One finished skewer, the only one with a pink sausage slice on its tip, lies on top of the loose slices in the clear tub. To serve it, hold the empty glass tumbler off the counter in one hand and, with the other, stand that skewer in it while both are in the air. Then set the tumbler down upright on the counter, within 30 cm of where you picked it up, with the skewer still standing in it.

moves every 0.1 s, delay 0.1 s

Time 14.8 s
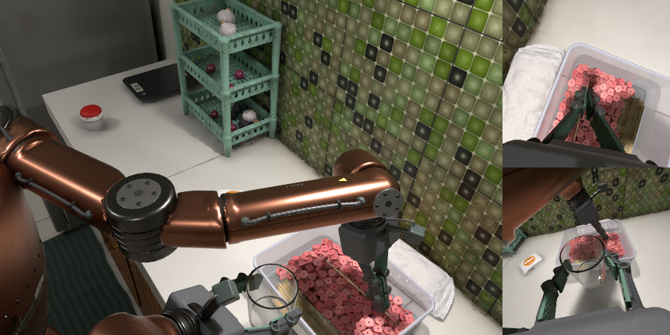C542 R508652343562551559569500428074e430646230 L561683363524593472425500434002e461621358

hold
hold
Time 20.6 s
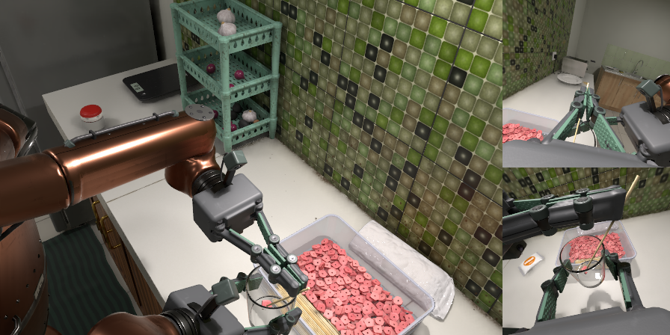C542 R508652343562551559569500428074e430646230 L514626335560508421420500440002e415589331

hold
hold
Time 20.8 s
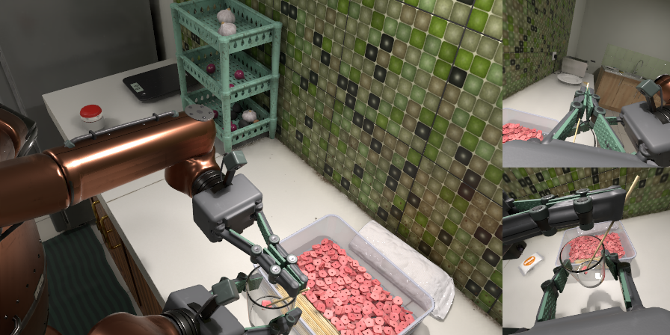C542 R508652343562551559569500428074e430646230 L514626335560508421420500440002e415589331

L500500500500500500512
hold
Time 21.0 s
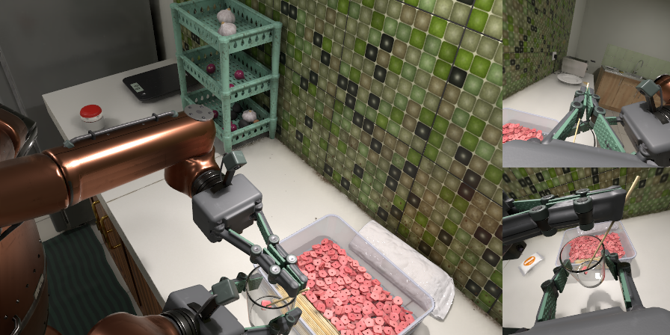C542 R508652343562551559569500428074e430646230 L514626335560508421420500439002e415589331

hold
hold
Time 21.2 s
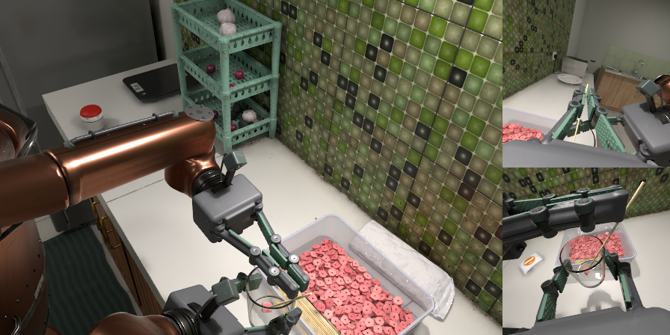C542 R508652343562551559569500428074e430646230 L514626335560508421420500440012e415589331

hold
hold
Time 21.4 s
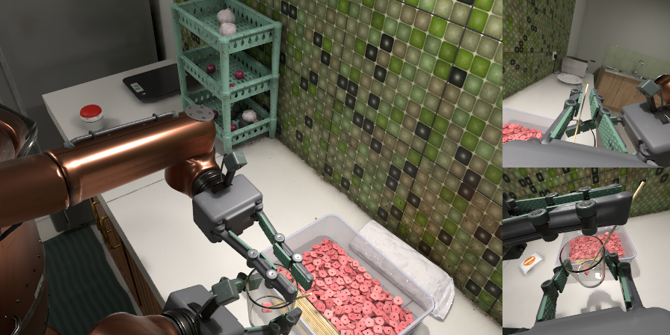C542 R508652343562551559569500428074e430646230 L514626335560508421420500439018e415589331

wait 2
L499499501500500500504
L498499502
L496497505500500500515
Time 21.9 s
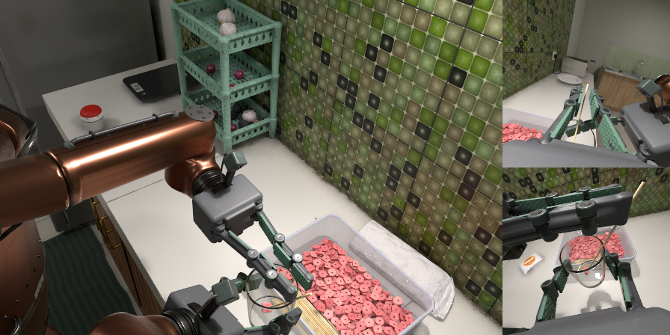C542 R508652343562551559569500428074e430646230 L514626335560508421420500440020e415589331

L493495509
L489489515500499500515
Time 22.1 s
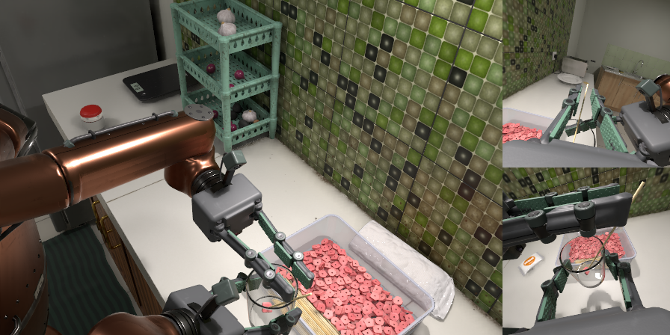C542 R508652343562551559569500428074e430646230 L514626335560508421420500439026e415589331

L486484521501498501500
L485475527503497503507
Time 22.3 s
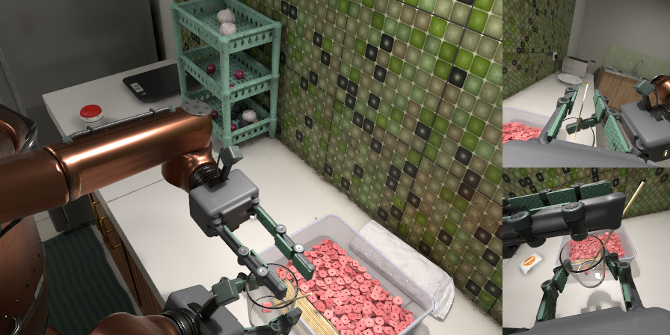C542 R508652343562551559569500428074e430646230 L512625337561508421421500439041e415588331

L486467530505495505500
R499499503 L488461533506494507510
